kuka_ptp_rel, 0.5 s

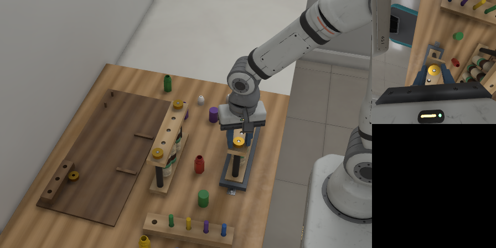R joints 8 3 139 0 38 -122, 371 -42 162, -1 0 -100, 92 40 0, 36. Torso joints 509. Base. Camera 274 777 1082, 19 -66 -72, -96 -27 -1

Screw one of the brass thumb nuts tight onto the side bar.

PTP_REL {A1 -0.07, A2 0.02, A3 -0.12, A4 -0.12, A5 0.20, A6 -35.92}
GRIP(36.9)
